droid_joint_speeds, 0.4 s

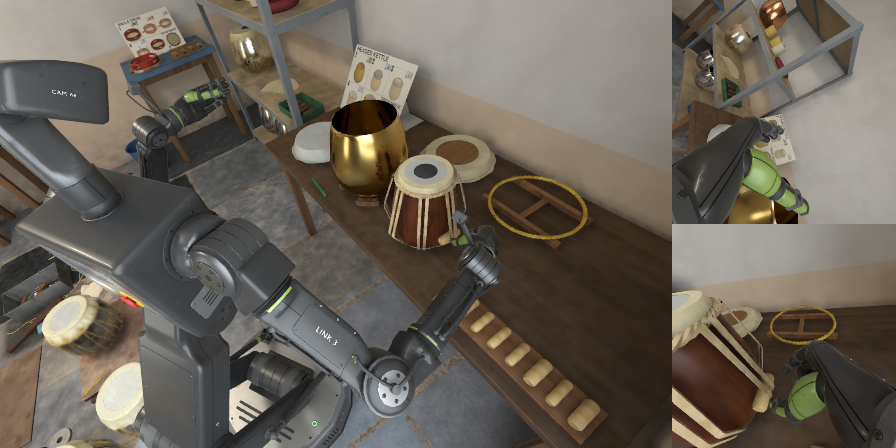R joints -16 49 26 87 77 -44 26, 446 -529 127, 44 54 -72, 76 -65 -2, 22, tips 15 21 124, 15 73 126, 7 44 74, -10 40 66, -21 39 59. L joints 29 28 -8 140 18 -71 126, 491 159 490, 65 -75 11, -76 -63 17, 96, tips 15 12 123, 21 -106 124, 4 -106 125, -13 -107 122, -28 -104 102. Torso joints 422. Base. Camera -114 -544 821, 54 40 -74, 41 -89 -17

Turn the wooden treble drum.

[-0.02, 0.03, -0.03, 0.01, 0.01, 0.05, 0.01, 0.78, 0.000, 0.000, 0.000, 0.000, 0.000, 0.000, 0.000, 0.000, 0.000, 0.000, 0.000, 0.000, 0.000, 0.000, 0.000, 0.00, 0.00, 0.00, 0.00, 0.00, 0.00, 0.00, 0.00, 0.000, 0.000, 0.000, 0.000, 0.000, 0.000, 0.000, 0.000, 0.000, 0.000, 0.000, 0.000, 0.000, 0.000, 0.000, 0.000, 0.000, 0.000, 0.000]
